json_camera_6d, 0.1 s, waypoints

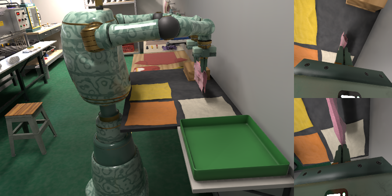R 294 -147 1206, 6 91 42, 100 -6 -2, 2. L 293 -224 1374, 7 91 42, 100 -7 -2, 2. Base. Camera 583, -7 -91 -42
{"right": {"position": [0.294, -0.147, 1.206], "rotation": [-0.012, -0.416, 0.909, 0.998, -0.063, -0.016], "gripper": 0.002}, "left": {"position": [0.293, -0.224, 1.374], "rotation": [-0.008, -0.419, 0.908, 0.997, -0.071, -0.024], "gripper": 0.002}, "base": [0.000, 0.000, 0.000]}

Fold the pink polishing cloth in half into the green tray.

{"right": {"position": [0.294, -0.147, 1.205], "rotation": [-0.013, -0.413, 0.911, 0.998, -0.067, -0.016], "gripper": 0.000}, "left": {"position": [0.293, -0.224, 1.374], "rotation": [-0.019, -0.417, 0.909, 0.997, -0.075, -0.013], "gripper": 0.000}, "base": [0.000, -0.094, 0.001]}
